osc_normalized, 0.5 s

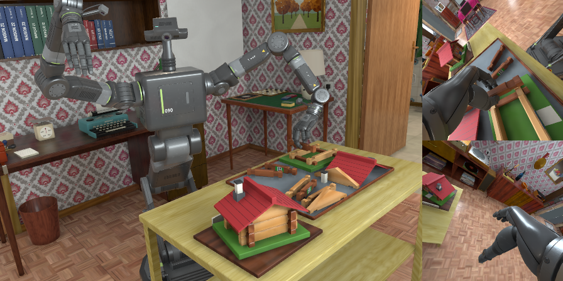R 432 -373 1338, 0 0 -100, 100 0 0, 96, tips 15 -12 123, 21 106 124, 4 106 125, -13 107 122, -28 104 102. L 336 473 907, 0 -1 -100, -26 97 -1, 13, tips 15 -31 124, 24 -59 126, 6 -60 125, -10 -42 56, -22 -41 51. Base. Camera 1613 -444 1445, -89 34 -31, 38 92 -7

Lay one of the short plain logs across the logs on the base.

[0.001, -0.001, -0.001, 0.000, 0.000, 0.000, -1.00, 0.000, 0.000, 0.000, 0.000, 0.000, 0.000, 0.000, 0.000, 0.000, 0.000, 0.000, 0.000, 0.000, 0.000, 0.000, -0.017, 0.058, -0.068, 0.009, 0.005, -0.033, 1.00, 0.000, 0.000, 0.000, 0.000, 0.000, 0.000, 0.000, 0.000, 0.000, 0.000, 0.000, 0.000, 0.000, 0.000, 0.000, 0.000, 0.000, 0.000]
